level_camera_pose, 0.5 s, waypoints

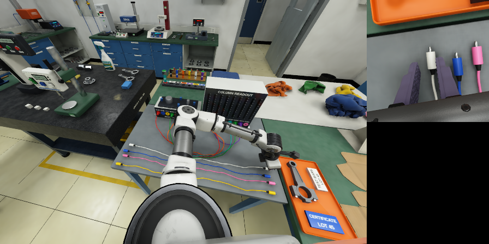R 452 628 263, 42 91 -3, -10 1 -99, 24. Base. Camera 676, 0 74 67, 100 0 0
R613657316542591497490501401024 B500500500

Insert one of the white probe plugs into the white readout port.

R614665315541591492481500402024
